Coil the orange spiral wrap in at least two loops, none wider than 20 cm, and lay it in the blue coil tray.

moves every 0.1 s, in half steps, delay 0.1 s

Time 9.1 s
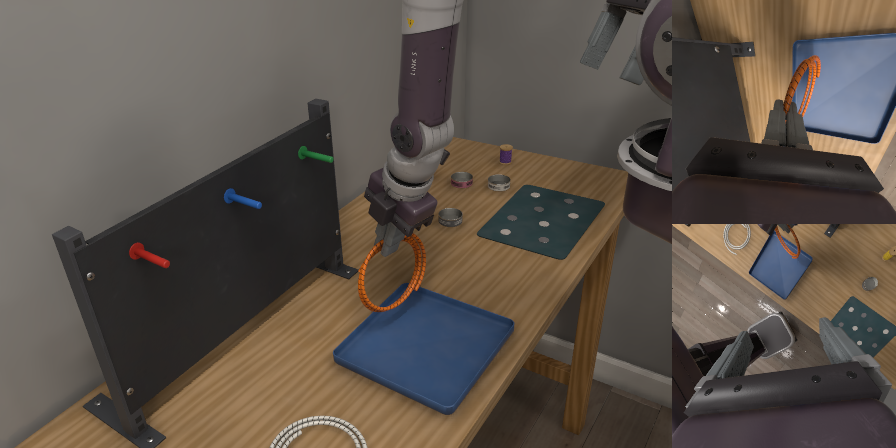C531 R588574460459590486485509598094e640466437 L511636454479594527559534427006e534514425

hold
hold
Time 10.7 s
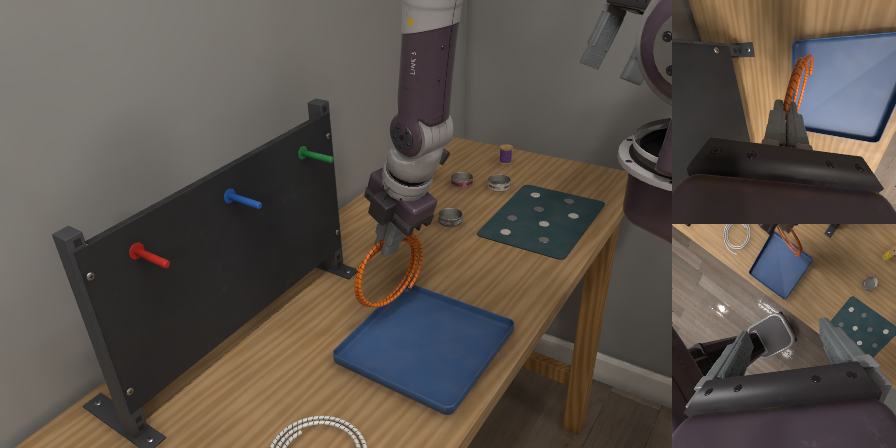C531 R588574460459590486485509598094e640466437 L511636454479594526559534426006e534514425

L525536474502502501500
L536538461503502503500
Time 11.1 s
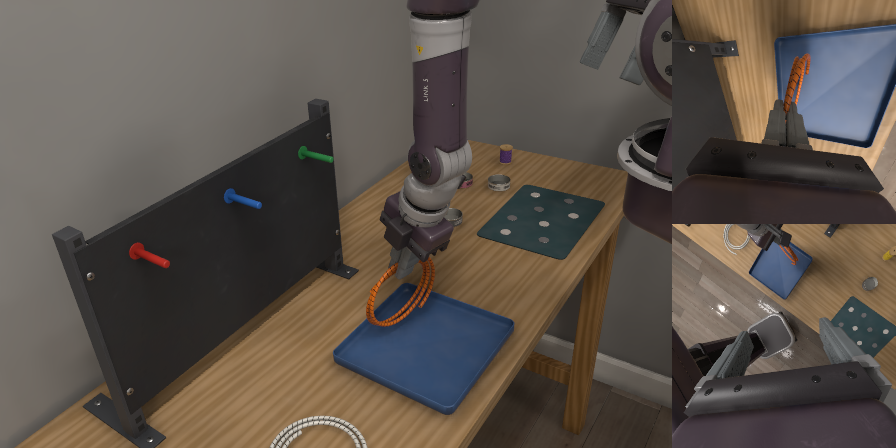C531 R588574460459590486485509598094e640466437 L517644447478594528558535426006e534520426

L544530447505500504500
L541534450503500503500
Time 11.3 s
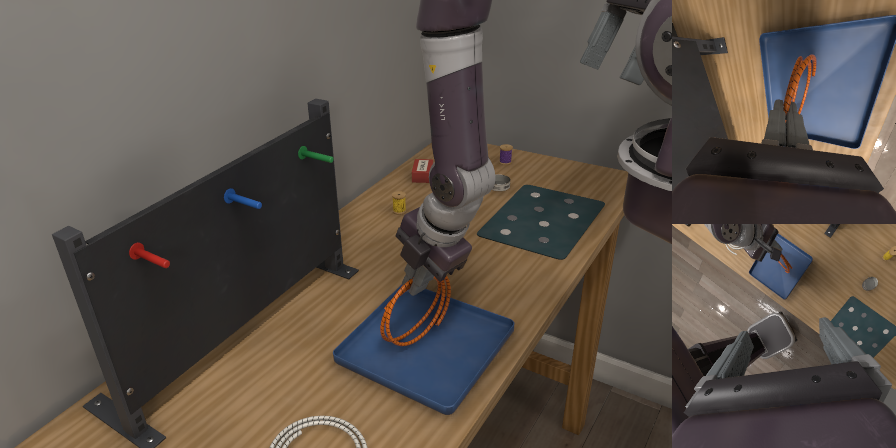C531 R588574460459590486485509598094e640466437 L522647441476592530557538427006e534523425

L537538455
L532542460502500501500
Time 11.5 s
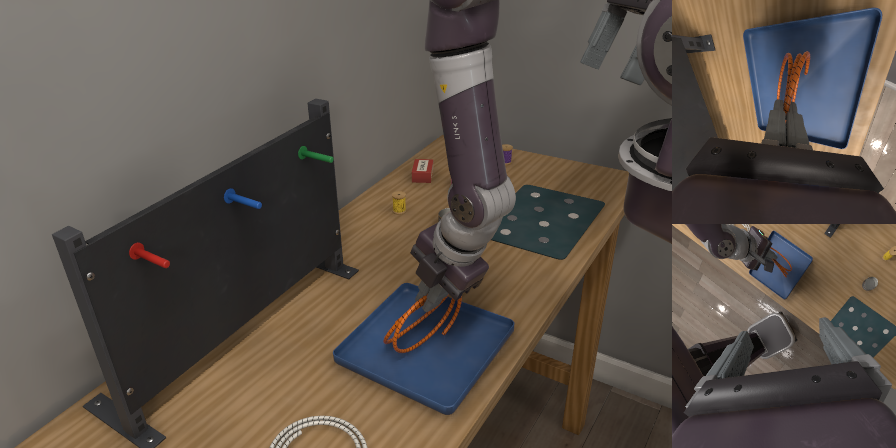C531 R588574460459590486485509598094e640466437 L526651436475592531557540428006e535528425

L527544467
L524544470
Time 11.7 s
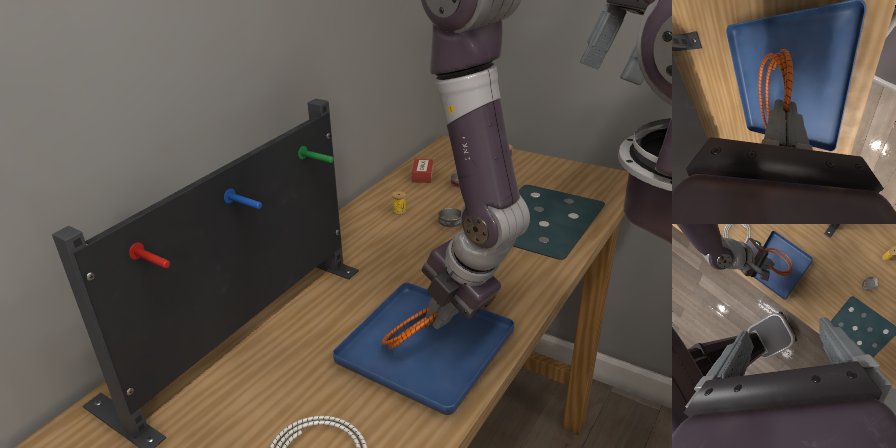C531 R588574460459590486485509598094e640466437 L528655433475592531557540428006e535534424

L518544476
L514540483
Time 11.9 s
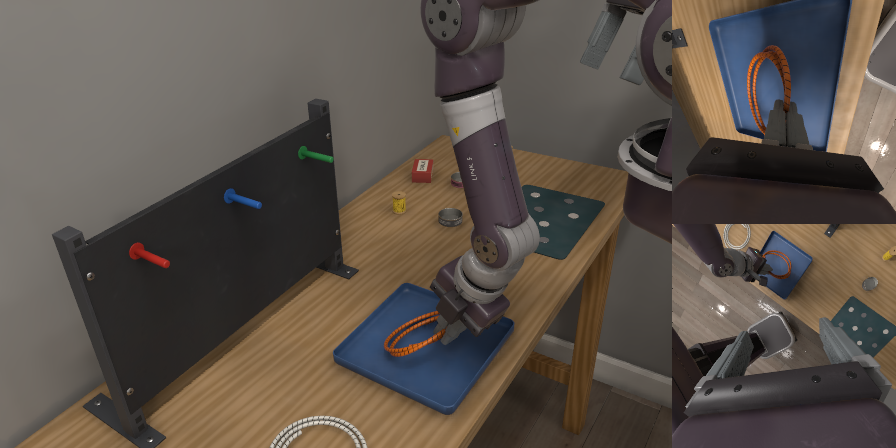C531 R588574460459590486485509598094e640466437 L531661429475592532557540428006e535540424

L510534488
L507528492
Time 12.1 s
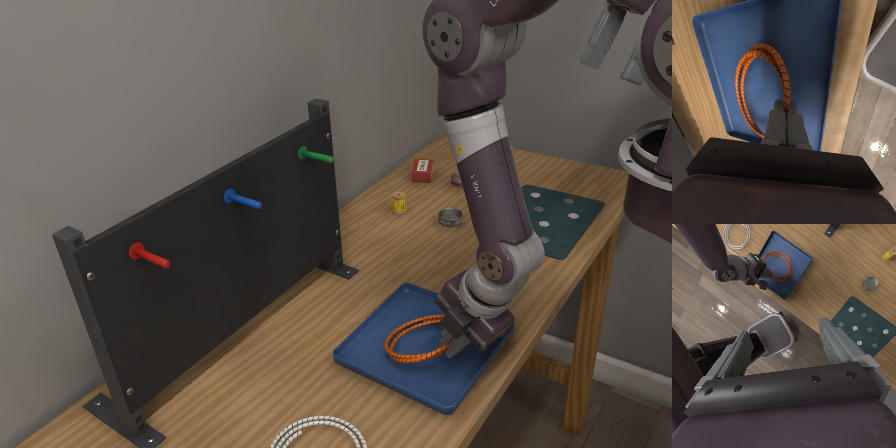C531 R588574460459590486485509598094e640466437 L532666428475592532557540428006e536545423

L504516495
hold
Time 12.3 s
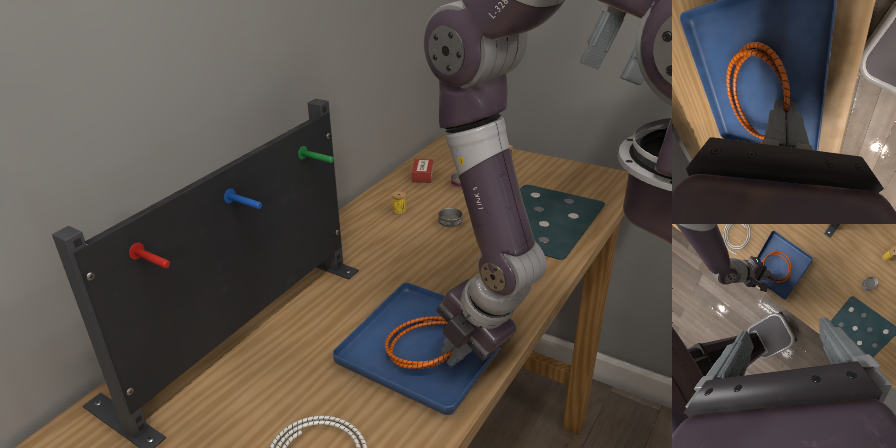C531 R588574460459590486485509598094e640466437 L533669427475592532557540428006e536548423

hold
L502496501500500500518
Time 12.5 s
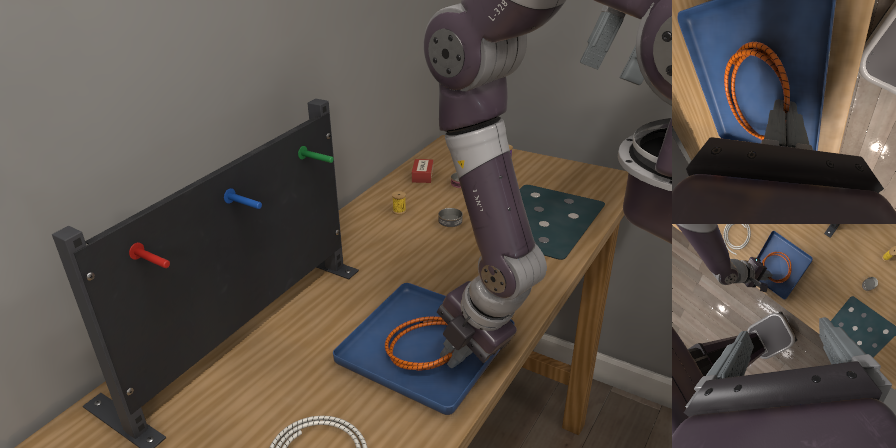C531 R588574460459590486485509598094e640466437 L533669427475592532557540428006e536549423

L503492499500500500524
L504480495
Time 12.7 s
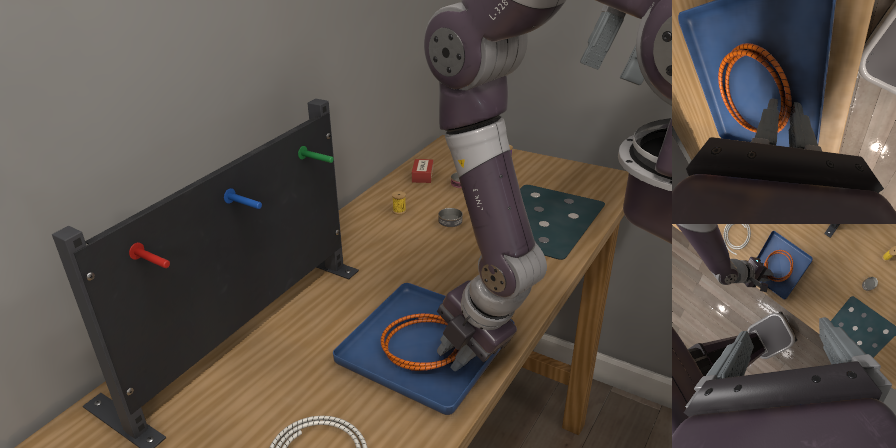C531 R588574460459590486485509598094e640466437 L533669427475592532557540428030e536549423

L507464492498500499504
L511440487497500497500
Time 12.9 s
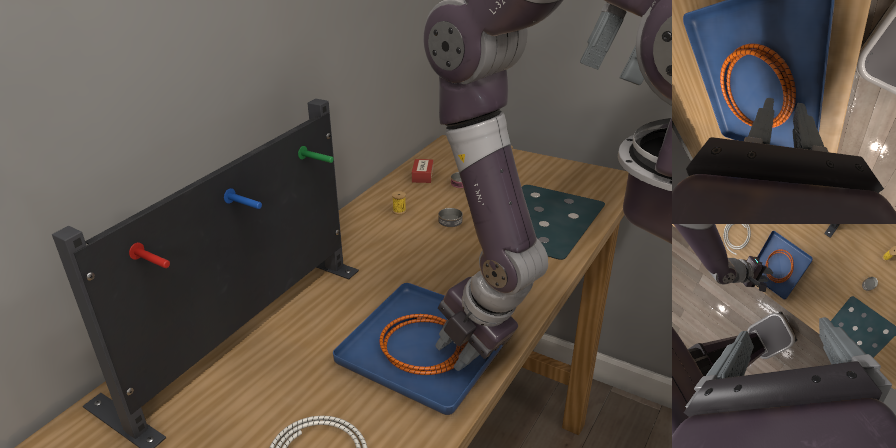C531 R588574460459590486485509598094e640466437 L533666427476592532557540428034e536547423

L514420481495502496505
L517412480495502496500
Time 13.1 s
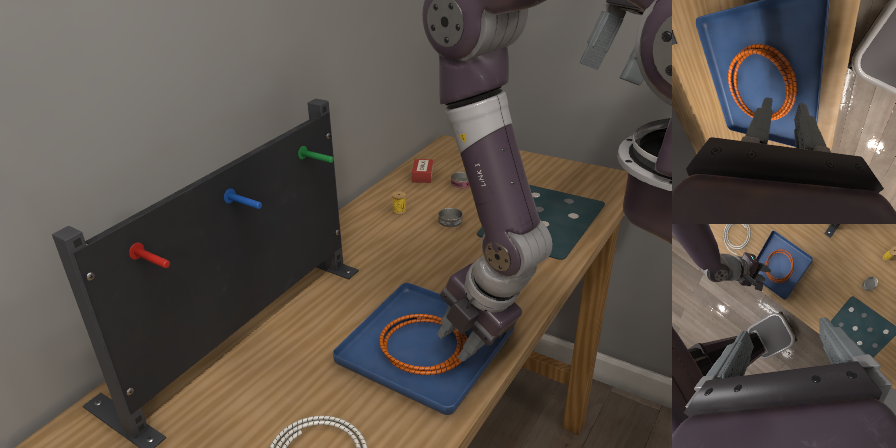C531 R588574460459590485485509598094e640466437 L534658425477592530557538427039e536541423

L516414482495500496500
L511430485
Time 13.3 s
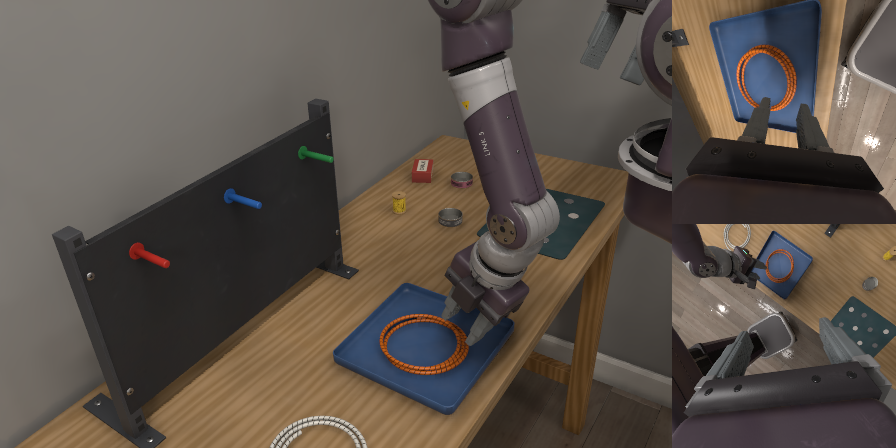C531 R588574460459590485485509598094e640466437 L536649423478593529557536426039e536531422

L507454490496500499500
L504478493
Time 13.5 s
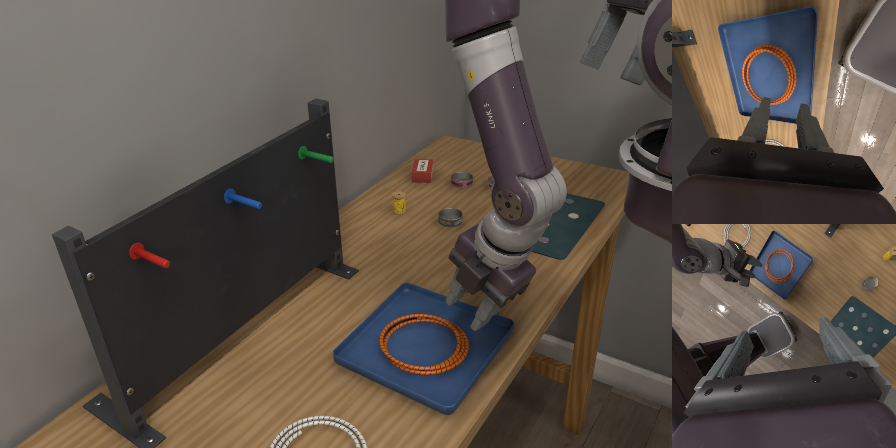C531 R588574460459590485485509598094e640466437 L537643422479594528558535426039e537523421

hold
hold
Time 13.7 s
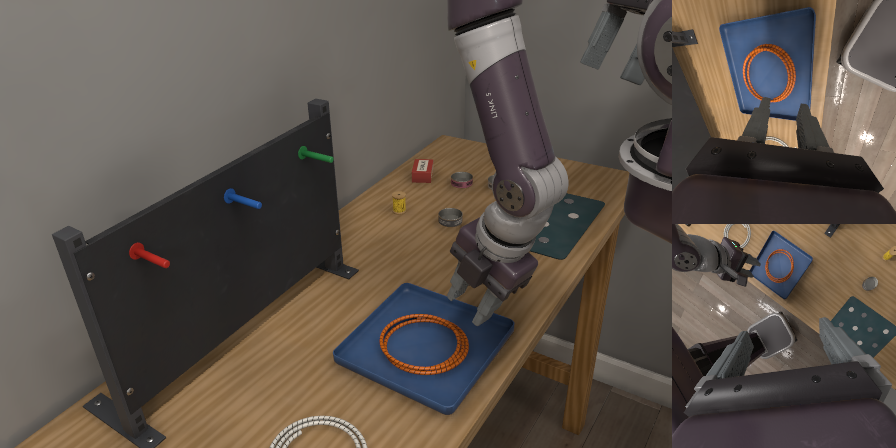C531 R588574460459590486485509598094e640466437 L537640421479594527558534426039e538520421

hold
L503498499
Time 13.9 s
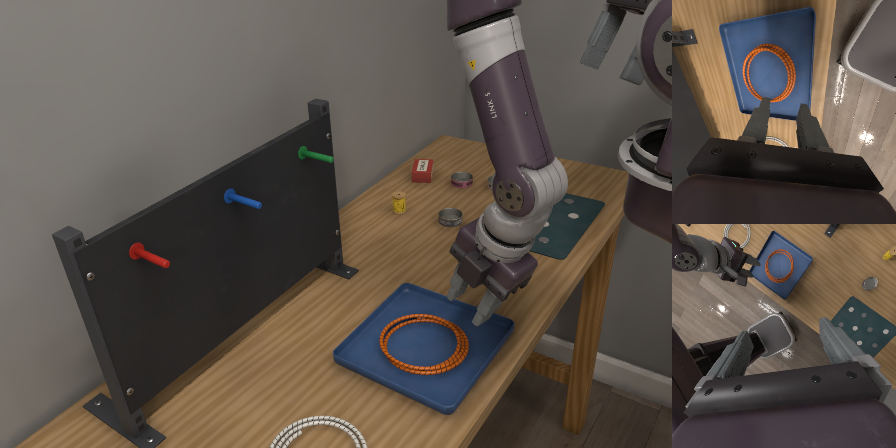C531 R588574460459590486485509598094e640466437 L537641421479594527558534426039e537520421

hold
hold
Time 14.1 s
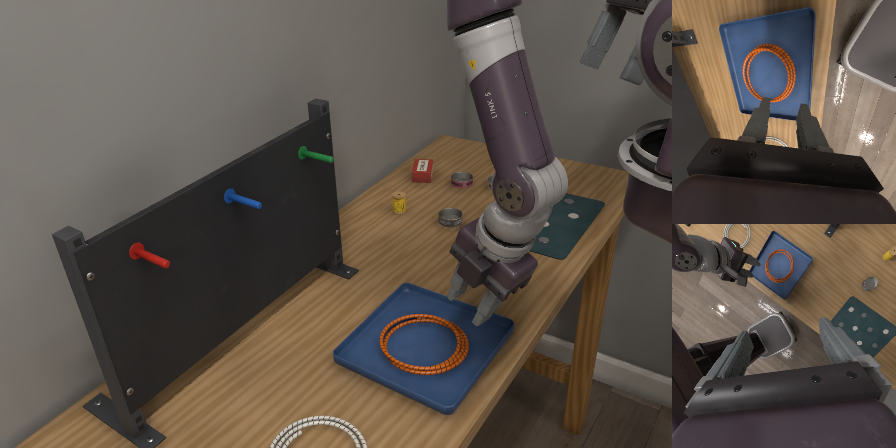C531 R588574460459590486485509598094e640466437 L537641421479594527558534426039e538520421

hold
hold
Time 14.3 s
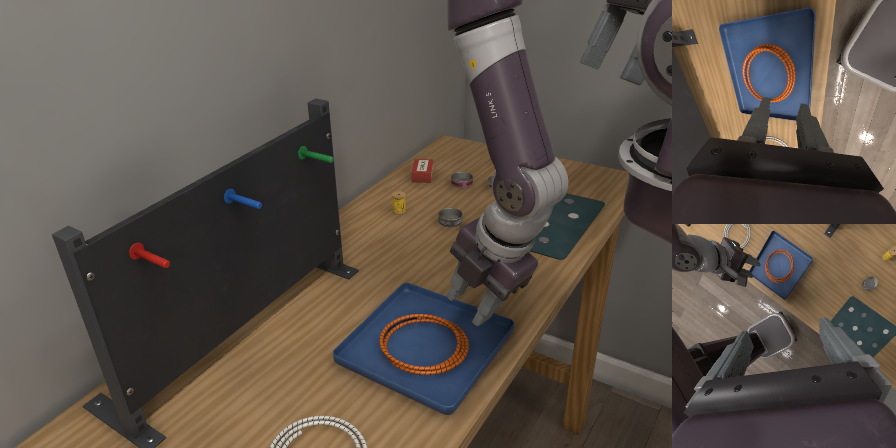C531 R588574460459590486485509598094e640466437 L537641421479594527558534426039e538520421

hold
hold
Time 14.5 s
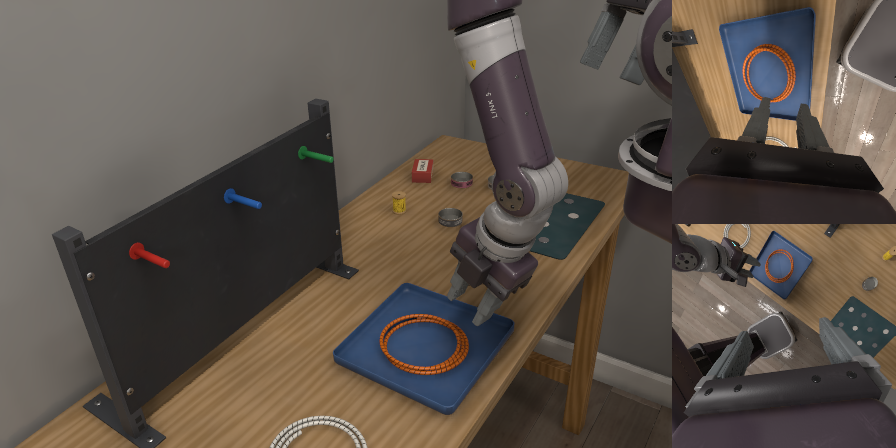C531 R588574460459590486485509598094e640466437 L537641421479594527558534426039e538520421

done
